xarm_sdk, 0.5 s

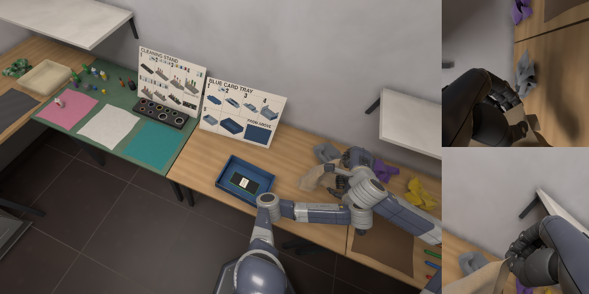R 565 4 344, 41 -5 -91, 91 -10 41, 0, tips 16 48 121, 22 56 126, 5 49 123, -12 49 122, -27 51 109. L 539 -47 160, 38 48 -79, -77 63 1, 18, tips 15 -31 124, 21 -63 125, 4 -66 125, -13 -64 121, -27 -66 109. Base. Camera 61 334 1004, 48 15 -86, 37 -93 5
right.set_servo_cartesian([564.8, 4.0, 344.1, 155.7, 0.1, 83.5])
right.set_gripper_position(0)
right.move_thumb(15.8, 48.2, 121.0)
right.move_index(21.9, 55.9, 125.5)
right.move_middle(4.7, 49.4, 123.2)
right.move_ring(-12.3, 49.2, 121.9)
right.move_little(-27.4, 50.7, 109.1)
left.set_servo_cartesian([538.9, -47.4, 159.9, 179.2, 37.9, -129.8])
left.set_gripper_position(162)
left.move_thumb(15.1, -30.9, 123.9)
left.move_index(20.8, -62.9, 125.0)
left.move_middle(3.9, -65.6, 125.0)
left.move_ring(-12.5, -64.3, 121.1)
left.move_little(-27.3, -66.1, 108.9)
base.move(0.0, 0.0, 0.0)

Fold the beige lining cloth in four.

right.set_servo_cartesian([564.8, 4.1, 344.2, 155.7, 0.0, 83.4])
right.move_thumb(16.8, 57.3, 117.2)
right.move_index(20.4, 44.3, 120.9)
right.move_middle(4.8, 48.2, 122.6)
right.move_little(-27.5, 51.5, 109.1)
left.set_gripper_position(87)
left.move_thumb(15.2, -34.6, 123.7)
left.move_index(20.8, -58.8, 125.0)
left.move_middle(3.8, -59.1, 125.1)
left.move_ring(-12.6, -59.4, 121.2)
left.move_little(-27.4, -61.1, 108.9)
base.move(0.0, 0.2, 0.0)
